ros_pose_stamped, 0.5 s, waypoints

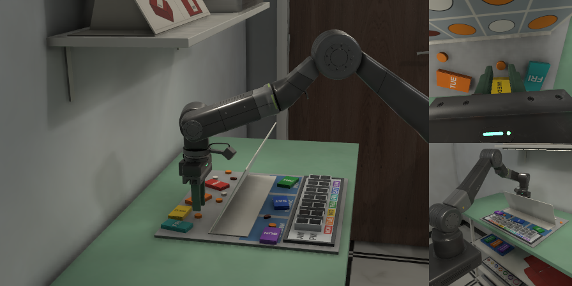R 752 74 47, 0 0 -100, 1 100 0, 27. Base. Camera 350 1448 645, 24 -93 -29, -97 -24 -3
pose: {position: {x: 0.7521, y: 0.0736, z: 0.0466}, orientation: {x: 0.004, y: 1.000, z: -0.002, w: 0.001}}
gripper: {position: 0.0270}
base: {forward: 0.0000, left: 0.0000, turn_left: 0.000}

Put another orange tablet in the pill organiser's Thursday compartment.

pose: {position: {x: 0.7540, y: 0.0745, z: 0.0297}, orientation: {x: 0.004, y: 1.000, z: -0.001, w: 0.004}}
